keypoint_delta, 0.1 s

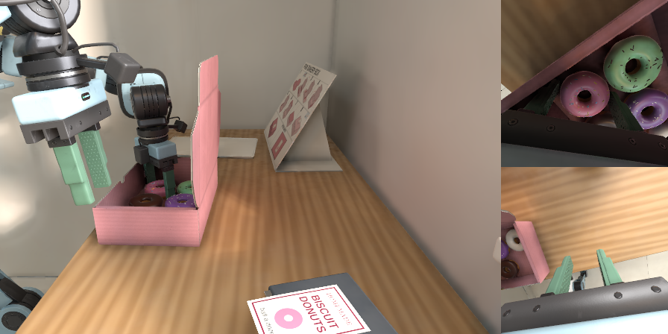R -193 178 409, 14 99 0, -3 0 -100, 40. L -211 350 790, 4 100 2, 67 -1 -75, 80. Base. Camera 368, 0 35 94, 100 0 0

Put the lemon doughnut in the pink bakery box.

R500500500 L500481500 B500500500
